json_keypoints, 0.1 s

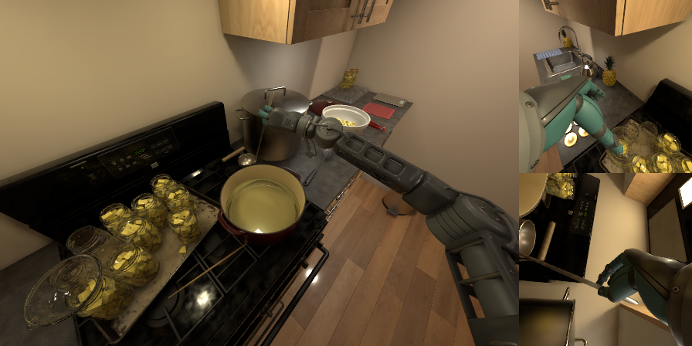R 759 -253 307, 98 5 -21, 3 94 35, 5, tips 17 39 124, 27 50 124, 3 69 126, -13 54 123. L 386 323 396, 52 -1 -86, 10 -99 7, 96, tips 15 12 123, 21 -106 124, 4 -106 125, -13 -107 122. Base. Head -21 46. Camera 235 -28 608, 65 -24 -72, -35 -94 0
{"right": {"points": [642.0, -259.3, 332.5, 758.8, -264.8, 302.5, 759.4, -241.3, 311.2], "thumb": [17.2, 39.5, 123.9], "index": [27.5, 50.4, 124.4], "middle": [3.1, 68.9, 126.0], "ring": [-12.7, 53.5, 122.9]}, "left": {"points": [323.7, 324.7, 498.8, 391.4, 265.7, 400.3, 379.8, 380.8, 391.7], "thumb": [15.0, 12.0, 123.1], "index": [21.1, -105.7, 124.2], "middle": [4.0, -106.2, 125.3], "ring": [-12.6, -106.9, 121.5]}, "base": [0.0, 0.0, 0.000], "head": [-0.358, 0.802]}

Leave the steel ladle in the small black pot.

{"right": {"points": [652.5, -252.1, 322.1, 769.1, -251.9, 291.8, 769.4, -233.2, 299.8], "thumb": [19.2, 68.1, 109.8], "index": [19.9, 37.1, 117.3], "middle": [3.2, 69.0, 126.0], "ring": [-12.0, 45.5, 119.2]}, "left": {"points": [323.9, 324.7, 498.9, 391.6, 265.7, 400.4, 380.1, 380.8, 391.8], "thumb": [15.0, 11.9, 123.1]}}
